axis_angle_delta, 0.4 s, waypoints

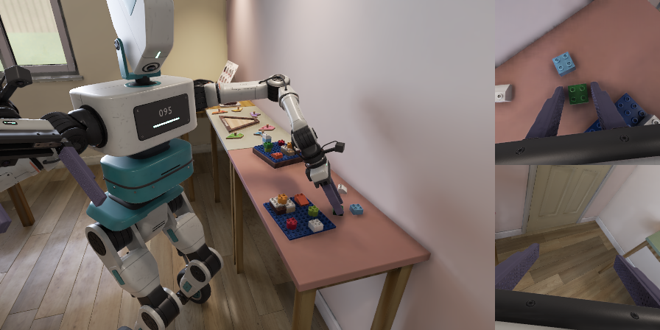R 357 -409 318, 82 -7 -56, 14 -94 31, 128. L 620 254 28, 47 16 -87, 32 -95 0, 46. Base. Camera 775 -547 554, -48 76 -44, 85 53 0

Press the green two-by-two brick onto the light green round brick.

right position: 0.0 0.0 0.0
left position: 0.0 0.0 -0.5; gripper: 1.8
base: 0.0 0.0 0.0
